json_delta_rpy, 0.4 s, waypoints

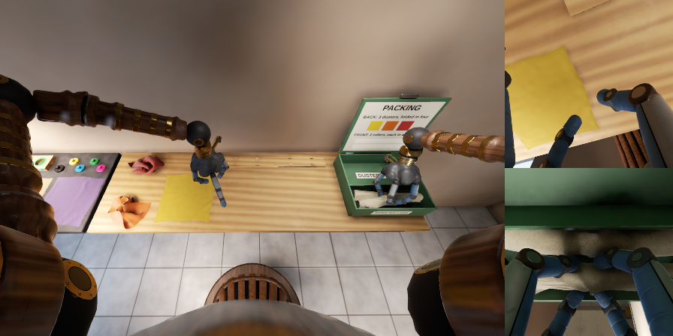R 478 -618 75, -45 0 -89, -63 -71 32, 43, tips 0 -33 178, 31 -8 177, -5 29 177, -29 7 177. L 550 173 129, 0 0 -100, 42 -91 0, 39, tips 0 30 179, 143 0 160, 0 -30 178, -145 0 159. Base. Head 0 56. Camera 108 -3 871, 55 0 -83, 0 -100 0

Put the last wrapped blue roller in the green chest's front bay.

{"right": {"position": {"x": -9.6, "y": 0.1, "z": -4.5}, "rotation": {"roll": -0.2, "pitch": 0.9, "yaw": 0.0}, "grip": 0.14, "thumb": {"thumb_x": 0.0, "thumb_y": 16.5, "thumb_z": -7.9}, "index": {"index_x": -23.8, "index_y": 8.3, "index_z": -11.9}, "middle": {"middle_x": 5.1, "middle_y": -21.4, "middle_z": -10.4}, "ring": {"ring_x": 20.8, "ring_y": -6.7, "ring_z": -10.7}}, "left": {"position": {"x": -0.1, "y": 0.2, "z": 0.0}, "rotation": {"roll": -0.1, "pitch": 0.0, "yaw": 0.0}, "index": {"index_x": 4.0, "index_y": 0.0, "index_z": -3.9}, "middle": {"middle_x": 0.0, "middle_y": -0.1, "middle_z": 0.0}, "ring": {"ring_x": -2.2, "ring_y": 0.0, "ring_z": -1.3}}, "base": {"forward": 0.1, "left": 0.0, "turn_left": 0.0}}
